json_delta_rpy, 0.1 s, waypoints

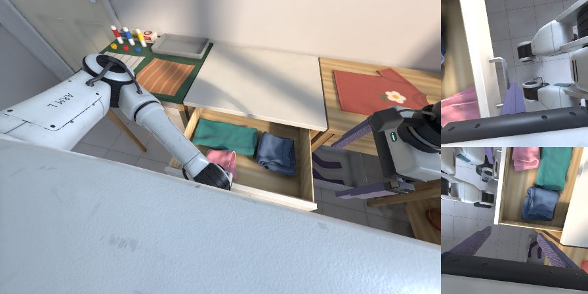R 352 -254 911, 5 5 -100, 100 0 5, 128. L 216 18 717, 0 -15 -99, -100 0 0, 0. Base. Head 14 60. Camera 134 17 1275, 48 12 -87, 25 -97 0

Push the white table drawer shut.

{"right": {"position": {"x": 0.3, "y": 0.0, "z": 0.1}, "rotation": {"roll": 0.2, "pitch": 0.0, "yaw": 0.1}}, "left": {"position": {"x": 27.3, "y": 0.3, "z": 0.0}, "rotation": {"roll": 0.0, "pitch": -0.9, "yaw": 0.0}}, "base": {"forward": 0.1, "left": 0.0, "turn_left": 0.0}, "head": {"pan": -0.1, "tilt": -0.1}}
